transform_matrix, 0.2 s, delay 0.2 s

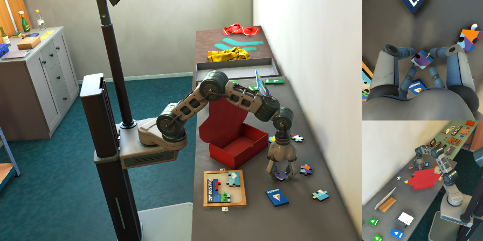R 559 -361 23, 0 0 -100, 40 -92 1, 55, tips 0 -37 157, 37 0 157, 0 37 157, -37 0 157. Base. Camera 91 -1467 1022, 6 85 -52, 98 -14 -11
matrix: 0.916 0.401 0.004 0.559 0.401 -0.916 -0.005 -0.361 0.001 0.006 -1.000 0.023; gripper: 0.055; thumb: 0.000 -0.037 0.157; index: 0.037 0.000 0.157; middle: 0.000 0.037 0.157; ring: -0.037 0.000 0.157
base: 0.000 0.000 0.000

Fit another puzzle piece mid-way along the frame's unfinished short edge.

matrix: 0.916 0.401 0.003 0.559 0.401 -0.916 -0.005 -0.361 0.001 0.006 -1.000 0.023; gripper: 0.039; thumb: 0.000 -0.029 0.157; index: 0.030 0.000 0.158; middle: 0.000 0.028 0.157; ring: -0.032 0.000 0.157
